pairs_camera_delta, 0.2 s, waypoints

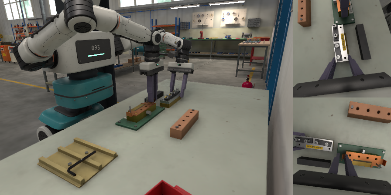R 27 4 855, 3 95 32, -52 29 -80, 20. L 157 -16 1001, -15 99 3, -86 -15 50, 48. Base. Camera 1137, -3 -95 -33

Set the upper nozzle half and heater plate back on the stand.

R: position x=+3 y=-35 z=-10 rotation rx=+1.0 ry=-5.8 rz=-3.3 | L: position x=-1 y=-2 z=+0 rotation rx=-0.3 ry=+0.2 rz=+0.2 grip=-10
